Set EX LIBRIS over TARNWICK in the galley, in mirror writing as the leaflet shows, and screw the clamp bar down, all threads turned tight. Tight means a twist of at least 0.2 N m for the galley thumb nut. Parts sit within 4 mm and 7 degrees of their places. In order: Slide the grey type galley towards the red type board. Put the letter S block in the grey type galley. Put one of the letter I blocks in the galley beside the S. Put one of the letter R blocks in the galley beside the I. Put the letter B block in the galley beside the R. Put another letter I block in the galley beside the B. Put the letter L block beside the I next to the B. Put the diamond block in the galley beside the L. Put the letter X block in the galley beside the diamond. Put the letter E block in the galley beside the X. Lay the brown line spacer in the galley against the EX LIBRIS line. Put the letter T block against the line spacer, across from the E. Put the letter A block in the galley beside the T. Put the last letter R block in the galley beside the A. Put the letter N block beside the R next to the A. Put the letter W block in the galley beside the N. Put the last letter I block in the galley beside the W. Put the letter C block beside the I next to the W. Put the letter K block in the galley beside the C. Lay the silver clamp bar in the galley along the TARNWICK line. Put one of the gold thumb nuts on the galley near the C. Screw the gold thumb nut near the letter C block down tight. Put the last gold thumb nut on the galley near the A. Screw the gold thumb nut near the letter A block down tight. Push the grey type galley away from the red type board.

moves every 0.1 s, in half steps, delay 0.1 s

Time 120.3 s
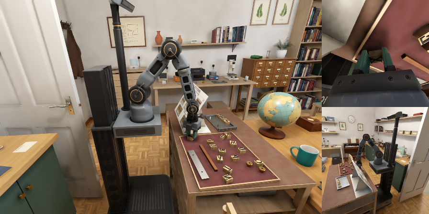C522 R544636455500600500577500436033e514507462

R539460480500530500500
R566478469500548500500
R590492465500566500500
R608498468500578500500
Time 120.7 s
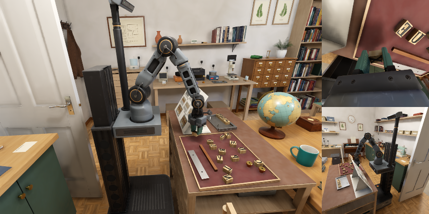C522 R552627450500600500560500420033e510505462

R617500483500584500500
R620500503500584498500
R616500530500584498500
R608500554500584498500
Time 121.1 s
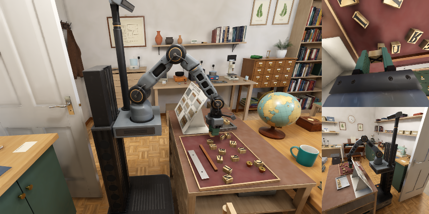C522 R578627447499600500501500400033e522515460

R597500574500584498500
R585500588502584498500
R576500597502584498500
R569500600502582498500
